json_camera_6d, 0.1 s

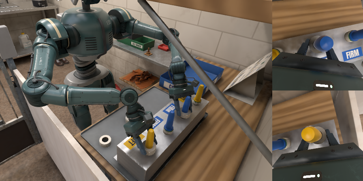R 47 210 653, 35 92 19, -69 40 -60, 53. L 228 100 822, 17 98 10, -92 19 -34, 53. Base. Camera 690, 5 -81 -58
{"right": {"position": [0.047, 0.210, 0.653], "rotation": [0.626, -0.079, -0.776, -0.695, 0.395, -0.601], "gripper": 0.053}, "left": {"position": [0.228, 0.100, 0.822], "rotation": [0.355, 0.034, -0.934, -0.919, 0.195, -0.342], "gripper": 0.053}, "base": [0.000, 0.000, 0.000]}

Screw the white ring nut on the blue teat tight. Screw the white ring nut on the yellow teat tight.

{"right": {"position": [0.047, 0.209, 0.654], "rotation": [0.400, 0.010, -0.916, -0.891, 0.239, -0.386], "gripper": 0.048}, "left": {"position": [0.231, 0.101, 0.821], "rotation": [0.074, 0.055, -0.996, -0.997, 0.003, -0.074], "gripper": 0.048}, "base": [0.000, 0.000, 0.000]}
